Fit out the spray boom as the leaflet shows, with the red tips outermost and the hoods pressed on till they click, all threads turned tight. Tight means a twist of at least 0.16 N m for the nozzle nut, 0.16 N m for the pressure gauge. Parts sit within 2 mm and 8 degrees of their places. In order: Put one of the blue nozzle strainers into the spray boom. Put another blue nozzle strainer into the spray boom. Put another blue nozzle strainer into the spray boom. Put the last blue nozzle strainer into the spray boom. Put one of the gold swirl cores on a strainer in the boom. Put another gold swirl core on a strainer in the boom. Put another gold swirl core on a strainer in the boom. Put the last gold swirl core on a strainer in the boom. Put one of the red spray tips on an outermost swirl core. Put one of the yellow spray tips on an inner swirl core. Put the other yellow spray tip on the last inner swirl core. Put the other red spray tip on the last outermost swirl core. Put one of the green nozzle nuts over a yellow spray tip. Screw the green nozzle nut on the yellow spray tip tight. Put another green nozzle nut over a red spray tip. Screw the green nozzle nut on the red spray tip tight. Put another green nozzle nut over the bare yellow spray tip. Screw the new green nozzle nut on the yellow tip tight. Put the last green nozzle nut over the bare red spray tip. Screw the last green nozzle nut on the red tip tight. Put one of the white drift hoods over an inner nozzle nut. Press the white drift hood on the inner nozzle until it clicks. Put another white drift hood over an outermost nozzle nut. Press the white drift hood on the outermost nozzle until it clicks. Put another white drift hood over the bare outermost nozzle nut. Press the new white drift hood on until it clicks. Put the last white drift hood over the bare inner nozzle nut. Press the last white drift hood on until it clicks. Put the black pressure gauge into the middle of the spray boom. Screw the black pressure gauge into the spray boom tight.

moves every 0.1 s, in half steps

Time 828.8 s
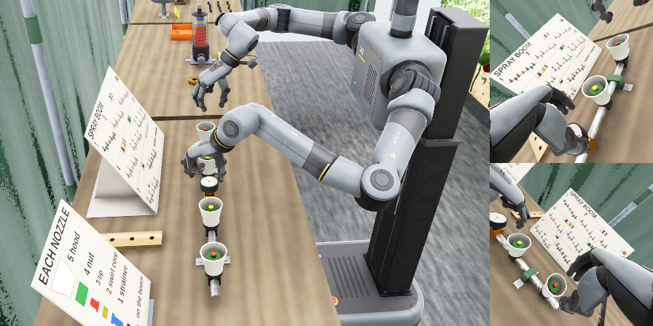C535 R478669569500600500406500466040t517519623i526575625m506575624r487540566e532632661 L478689504500600501590500457064t523495624i527415625m506415625r487459567e579665462

L483502457500496500500t493504499
R498500501 L472502467500496500500t493500500
R499500504 L463500485t494497500
L460500499498496501500t496495500
L464500512498494501500t499494500
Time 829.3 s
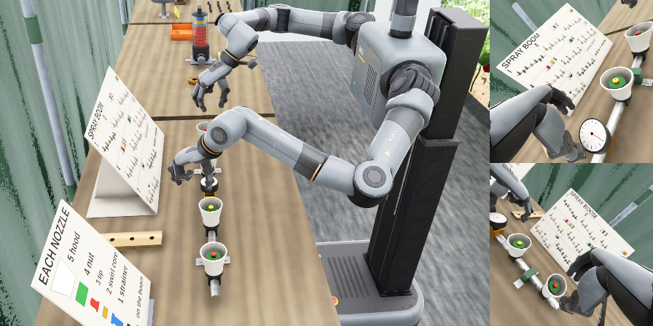C535 R478669569500600500406500466040t517519623i526575625m506575624r487540566e532632662 L469689498501600500592499461067t512498623i527415625m506415625r487459567e575663464

L470500525t501493501
L482502536501496502500t504492501
L495502542501494502500t506492501
L513504544502494499500t510494501
L529506541502494499500
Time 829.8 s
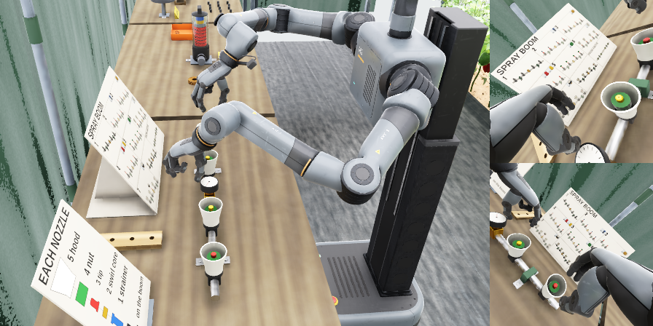C535 R478669569500600500406500466040t517519623i526575625m506575624r487540566e532632662 L466688507500600501593500464051t513482623i527415625m506415625r487459567e569664468

L540506524500492500500t510506501
R502498499500502500500 L544506504500492500500t507509501
R500500494 L543506483500494500500t504511501
R500500494500500500500 L537506471500494500500t500511500
R501500496 L521504476t496511500
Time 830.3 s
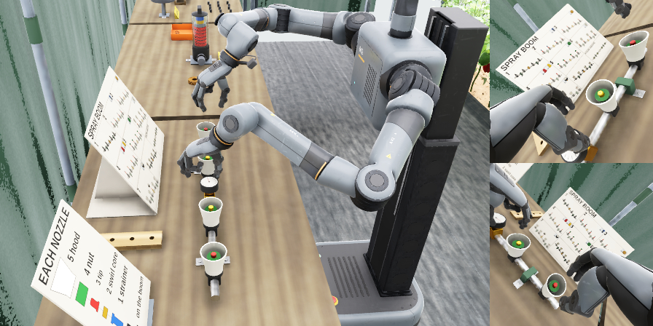C535 R478669569500600500406500467040t517519623i526575625m506575624r487540566e532632661 L476689506500600500595500470060t525491624i527415625m506415625r487459567e577666464

L509504489t495508500
Lt494504500
R499500503 Lt493501500
L500500500t493499499
R501500502 L499500503500502500500t494497499
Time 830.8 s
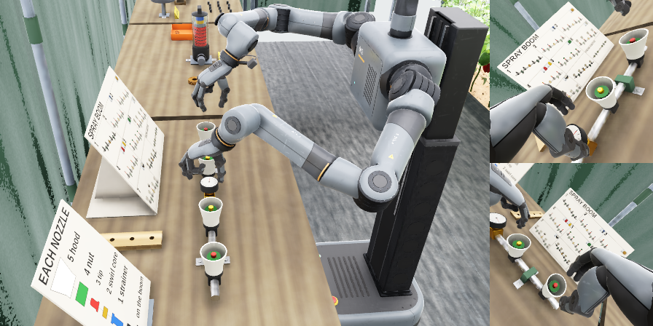C535 R478669569500600500406500466040t517519623i526575625m506575624r487540566e532632661 L477689506500600500595500470067t518498623i527415625m506415625r487459567e579666463

L497500499t495495499
L499500484500498500500t496494500
L501500466500496500500t496493500
L492500458500496500500t496492500
L478500461500496500500t497491500
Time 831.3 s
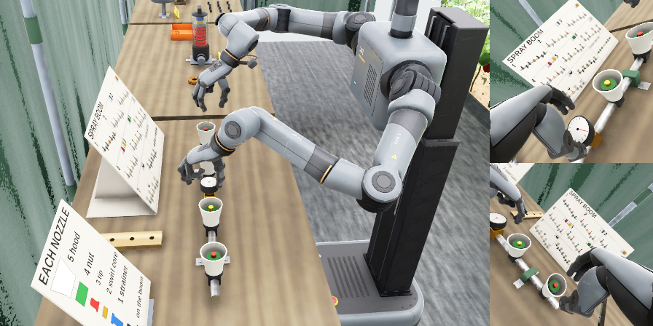C535 R478669569500600500406500466040t517519623i526575625m506575624r487540566e532632662 L476689499501600500596500472065t514496623i527415625m506415625r487459567e580666462

L468500473500496500500t499491500
L460502488500496500500t500491501
L460500505500496500500t502492501
L464500519501496502500
L475502532501494502500t505495500
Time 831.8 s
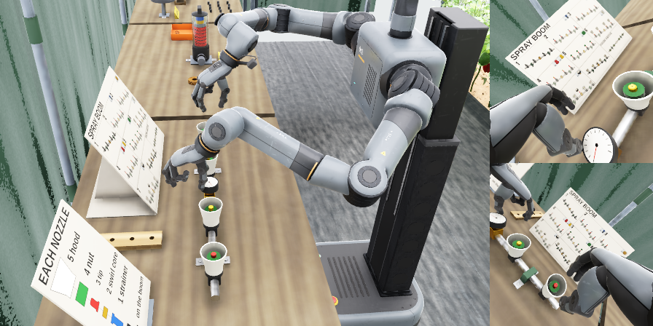C535 R478669569500600500406500467040t517519623i526575625m506575624r487540566e532632662 L466689498500600501597500476057t512488623i527415625m506415625r487459567e573664466

L488502540500494500500t505497500
L504502543500494500500t507500500
L520502540t507505501
L533500529500494500500t505508501
L542502513500494500500t503511501e526506485
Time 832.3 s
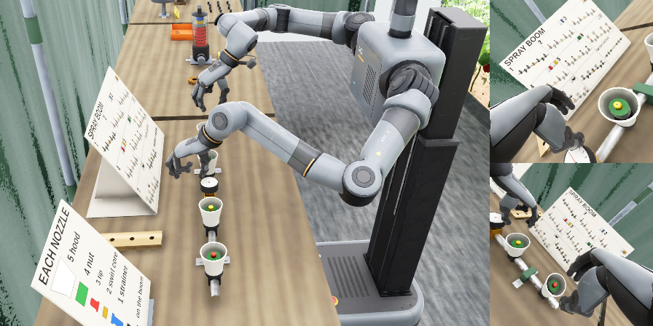C535 R478669570500600500406500467040t517519623i526575625m506575624r487540566e532632662 L469689508500600501598500480050t520481623i527415625m506415625r487459567e571666468

R503498497 L544502493500494500500t501514501e535502478
L541504478500494500500t498514500
R501500496 L532504464500494500500t494513499
L518504454499496498500t493510499
R499500496 L501502453499496498500t492504499
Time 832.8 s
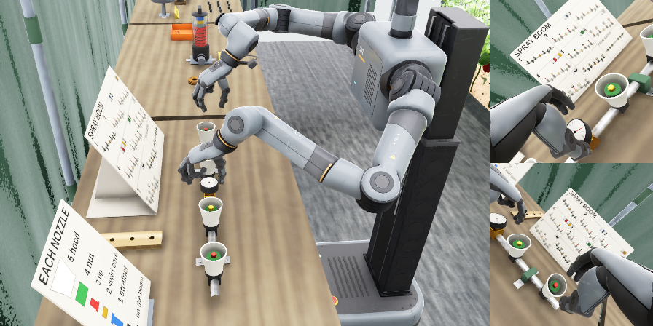C535 R478669569500600500406500467040t517519623i526575625m506575624r487540566e532632661 L477690500500600500599500486068t520499623i527415625m506415625r487459567e580667463

L486502460500496500500t493500500
R499500503 L474500473500496500500t497495500
R499500504 L464498487500496500500t500494501
L462500500500496500500t502494501
L464500512500496500500t503493501
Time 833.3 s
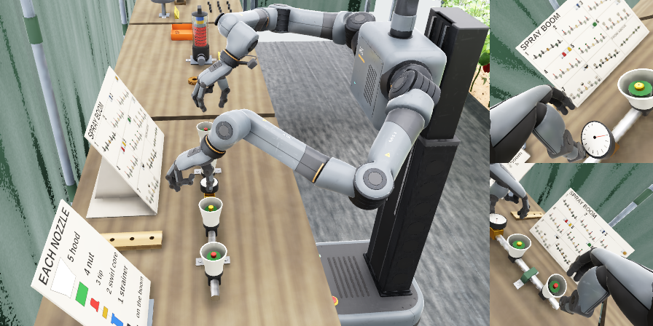C535 R478669569500600500406500466040t517519623i526575625m506575624r487540566e532632661 L469690495501600500599499490066t513497623i527415625m506415625r487459567e576665464

L471502527500494500500t504492501
L480502541501494502500t506492500
L497502547500494500500t508495500
R502498506 L513504551500494500500t511499500
R503498503 L529504537500494500500t509506501
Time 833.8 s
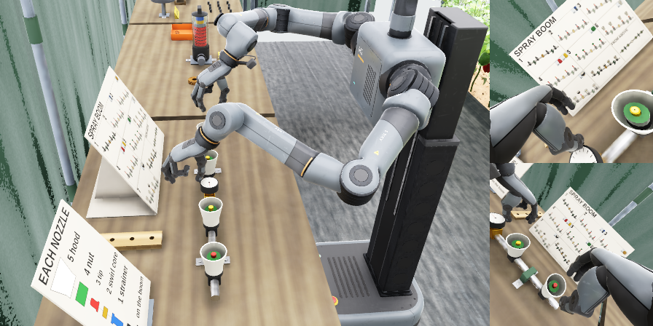C535 R478669569500600500406500467040t517519623i526575625m506575624r487540566e532632662 L466689505501600500600499494051t519482623i527415625m506415625r487459567e570666469

L541504520500494500500t505508501
L544504500500494500500t502511501
R501500496 L543504483500494500500t498511500
R501500496 L536504469500494500500t496511500
L526502459500494500500t495509500
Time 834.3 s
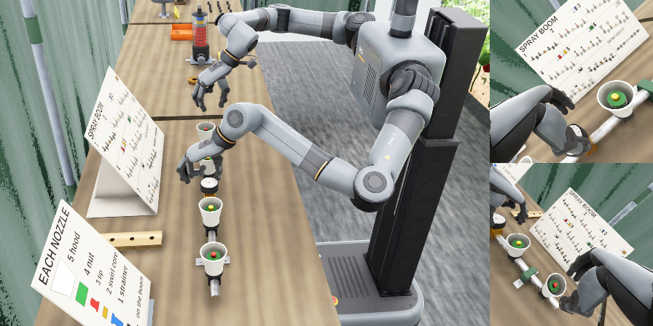C535 R478669569500600500406500467040t517519623i526575625m506575624r487540566e532632661 L476690502500600500600500499064t524495624i527415625m506415625r487459567e577668465

L518502460t494504500
L514500472t493500500
R499500503 L513502495t495496500
L513506519t497498500i500501500m500502500
L510514522t500495500i500504500m500504500
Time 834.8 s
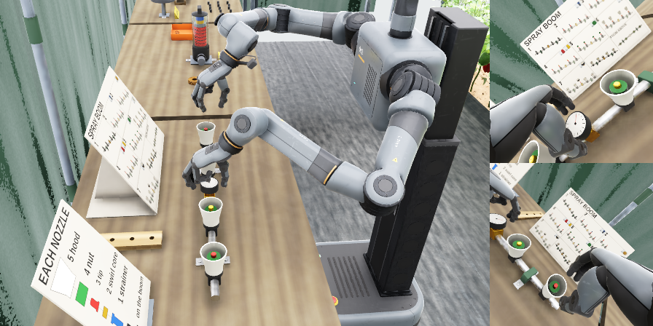C535 R478669569500600500406500466040t517519623i526575625m506575624r487540566e532632661 L480691500500600500600500500063t516495624i527415625m506416625r487459567e582668463

R501500502 L503520509t500496500
L500514500t500496500
L500506500t500496500
Lt500496500
Li500502500m500502499
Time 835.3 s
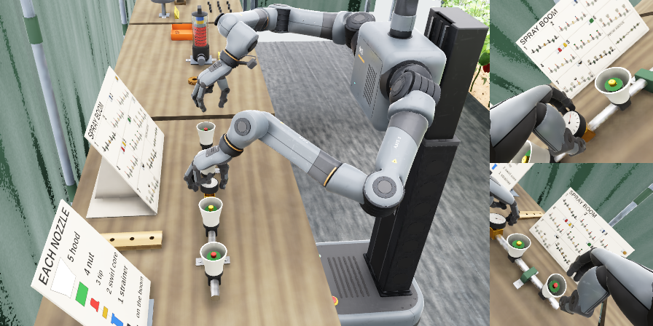C535 R478669569500600500406500467040t517519623i526575625m506575624r487540566e532632662 L480693501500600500600500500054t517489624i527419625m506418625r487459567e583670463

Lt500499500i500501500m500501500
Lt500499500
Lt500499500i500502500m500501500
Lt500495500i500505500m500505500
Lm500505500
Lt500496500i500505500m500505500
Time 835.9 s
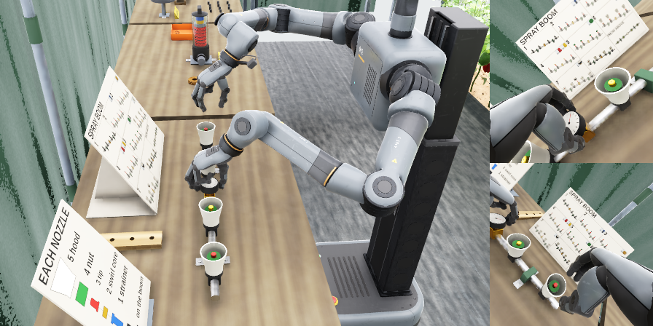C535 R478669569500600500406500467040t517519623i526575625m506575624r487540566e532632662 L480693501500600500600500500046t517486624i526424625m506423625r487459567e583670463

Lt500501500i499505500m500505500
Li499506500m500501500
Lt501493499i500503499m500503499
L503500497t501482498i500506499m500507498r500500497
Lt502474495i499510498m500511497
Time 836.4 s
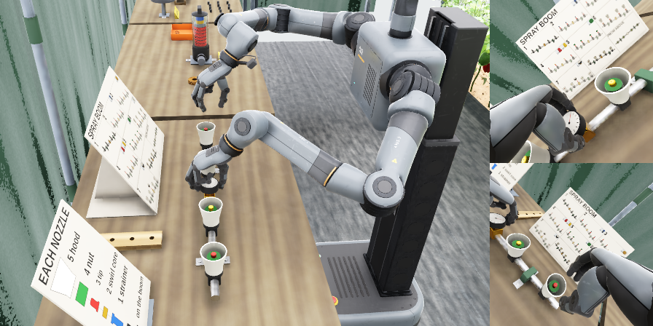C535 R478669569500600500406500467040t517519623i526575625m506575624r487540566e532632662 L480693500500600501600500500042t517484624i526426625m506425625r487459565e583670463

Li499511498m500511497r500500497
Lt501475494i499514497m500513496r500500497
Lt501476495r500500497
Lr500500497
hold
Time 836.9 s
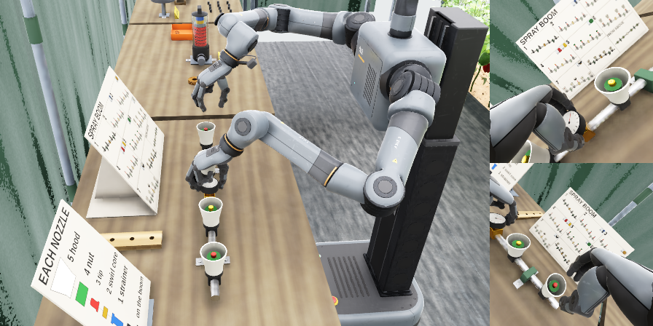C535 R478669569500600500406500467040t517519623i526575625m506575624r487540566e532632662 L480693501500600501600500500041t517484624i526426625m506425625r487459560e583670463

L499500498500512500500r500499497
L500500500500530500500
L502500499500538500500
L502500499500538500500r500499498
L502500499500540500500
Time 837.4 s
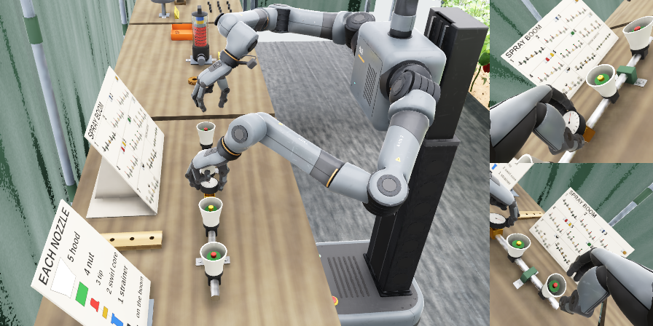C535 R478669569500600500406500467040t517519623i526575625m506575624r487540566e532632662 L480693501500600500596500472041t517484624i526426625m506425625r487458557e584667461

L502498499500540500500
L502498499502526499500
hold
L500498500500502500500
hold
hold
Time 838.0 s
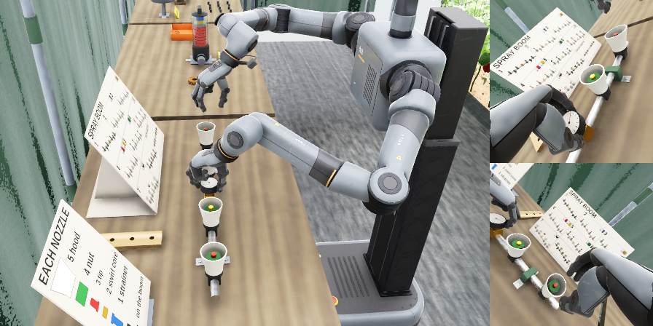C535 R478669569500600500406500467040t517519623i526575625m506575624r487540566e532632662 L480693501500600501590500457041t517484624i526427625m506425625r486458556e583666460

L502500499500516500500
L502500499500534500500
L502500499500540500500
L502498499500536500500
L502498499499522498500
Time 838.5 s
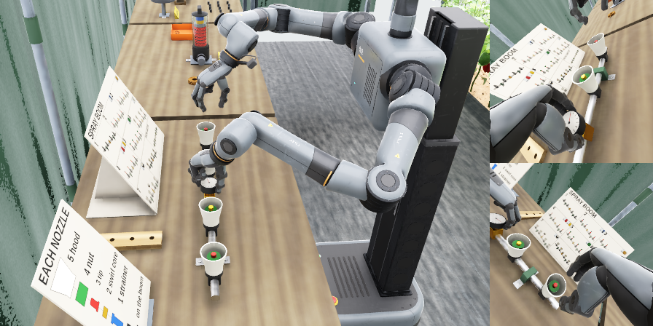C535 R478669569500600500406500467040t517519623i526575625m506575624r487540566e532632662 L480693501500600501576500435041t516483624i526426625m506425625r486458556e581664460

hold
L502498499500502500500
hold
hold
L502500499500516500500
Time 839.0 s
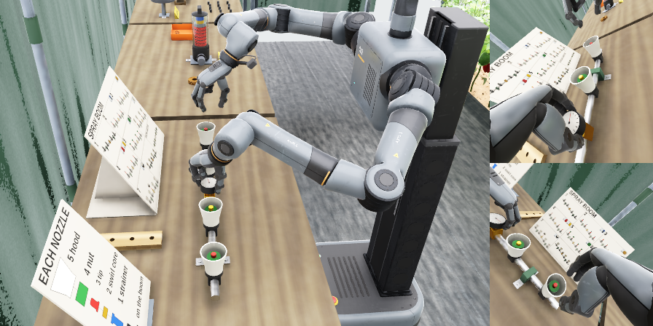C535 R478669569500600500406500467040t517519623i526575625m506575624r487540566e532632662 L480693501501600501574500432041t516484624i526426625m506425625r486458556e580663461

L502500499500532500500
L504498499500538500500
L504498499500536500500
L504498499499522498500
hold
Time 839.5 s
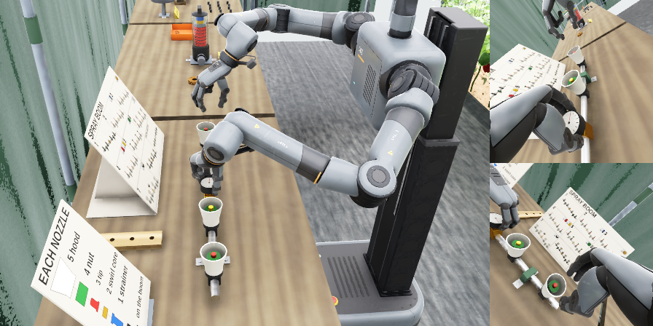C535 R478669569500600500406500467040t517519623i526575625m506575624r487540566e532632662 L481693501501600501552500414041t516483624i526426625m506425625r486458556e576662462

R502498499 L502498499500502500500
hold
hold
hold
L503498497500516500500
